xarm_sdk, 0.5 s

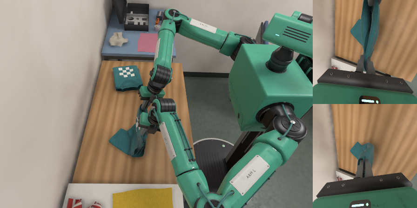R 577 -4 210, 33 7 -94, -89 -30 -33, 4. L 573 141 206, 34 -7 -94, -94 1 -34, 8. Base. Camera 570 647 999, -5 -65 -76, -100 2 5
right.set_servo_cartesian([577.1, -3.7, 210.0, -160.4, -1.9, -71.9])
right.set_gripper_position(30)
left.set_servo_cartesian([573.4, 141.3, 205.9, -160.2, -3.5, -91.8])
left.set_gripper_position(61)
base.move(0.0, 0.0, 0.0)

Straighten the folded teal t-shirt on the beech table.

right.set_servo_cartesian([576.6, -4.0, 210.1, -160.5, -1.9, -71.8])
right.set_gripper_position(3)
left.set_servo_cartesian([572.5, 141.0, 206.2, -160.3, -3.5, -91.8])
left.set_gripper_position(56)
base.move(0.0, -0.1, 0.0)
